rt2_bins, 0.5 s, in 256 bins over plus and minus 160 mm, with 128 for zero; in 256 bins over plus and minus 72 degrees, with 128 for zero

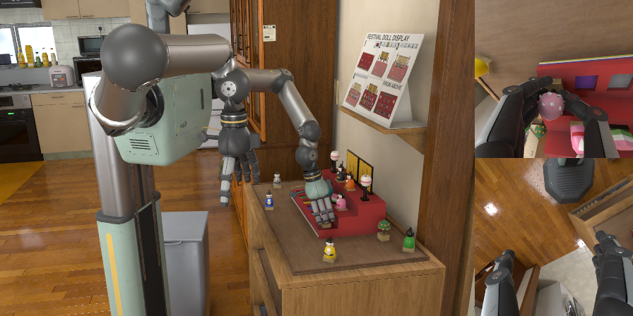R 336 -186 369, 0 0 -100, 0 100 0, 126, tips 0 -75 145, 23 74 147, 0 74 147, -23 74 147. L 460 316 74, 30 -2 -96, -27 96 -11, 14, tips 0 15 144, 23 -11 146, 0 -16 147, -23 -13 145. Base. Camera 675 -1021 727, -35 88 -30, 93 36 -4

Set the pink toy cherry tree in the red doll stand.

0 128 128 128 128 128 128 0 128 128 128 128 128 128 128 128 128 128 128 128 128 128 129 128 128 128 218 128 133 129 128 127 128 128 121 130 128 126 128 128 128 128
